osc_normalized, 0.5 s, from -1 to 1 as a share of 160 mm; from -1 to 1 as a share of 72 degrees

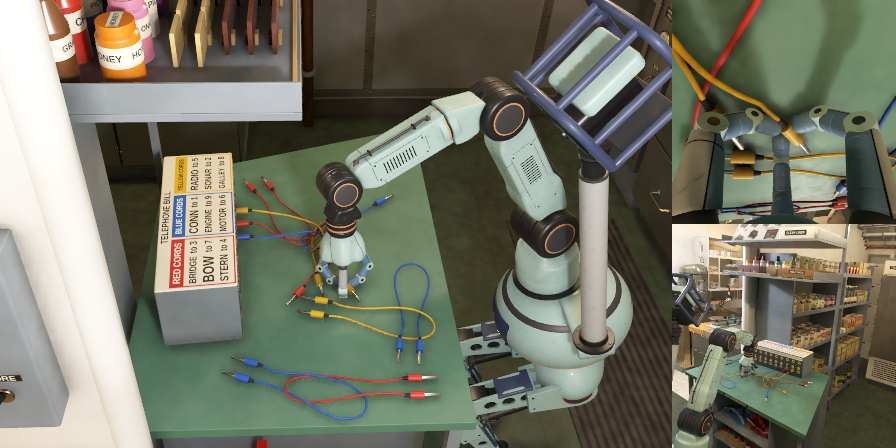R 448 193 -1, -7 12 -99, -84 54 12, 10, tips 0 -11 130, 14 8 132, -11 3 130. Base. Camera 521 1277 1112, -4 -76 -65, -100 3 2

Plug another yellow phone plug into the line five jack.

[0.000, 0.000, 0.000, 0.000, 0.000, 0.000, 1.00, 0.000, 0.015, 0.001, -0.015, -0.008, -0.013, 0.014, -0.009, -0.004, 0.000, 0.000, 0.000]
